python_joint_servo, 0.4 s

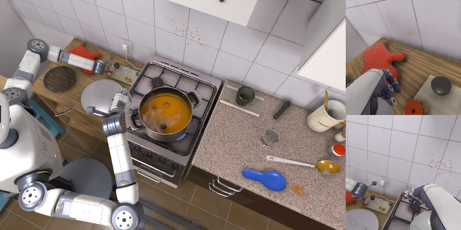R joints 94 41 -73 117 89 -48 49, 459 37 433, -14 53 -84, 75 61 26, 96, tips 15 -12 123, 21 106 124, 4 106 125, -13 107 122, -28 104 102. L joints 72 68 -101 93 43 -80 148, 514 536 60, 28 6 -96, 20 -98 0, 32, tips 15 -14 109, 16 -79 109, 6 -43 74, -10 -40 66, -22 -39 59. Torso joints 664. Base. Camera 427 -516 1326, 24 38 -89, 89 -46 5
right.servo_j([1.641, 0.720, -1.270, 2.050, 1.548, -0.841, 0.859])
right.gripper.move(0.096)
right.move_thumb(0.015, -0.012, 0.123)
right.move_index(0.021, 0.106, 0.124)
right.move_middle(0.004, 0.106, 0.125)
right.move_ring(-0.013, 0.107, 0.122)
right.move_little(-0.028, 0.104, 0.102)
left.servo_j([1.252, 1.186, -1.770, 1.616, 0.743, -1.391, 2.576])
left.gripper.move(0.032)
left.move_thumb(0.015, -0.014, 0.109)
left.move_index(0.016, -0.079, 0.109)
left.move_middle(0.006, -0.043, 0.074)
left.move_ring(-0.010, -0.040, 0.066)
left.move_little(-0.022, -0.039, 0.059)
torso.move(0.664)
base.move(0.000, 0.000, 0.000)

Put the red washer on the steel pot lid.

left.servo_j([1.246, 1.178, -1.770, 1.604, 0.739, -1.385, 2.576])
left.move_little(-0.021, -0.039, 0.059)
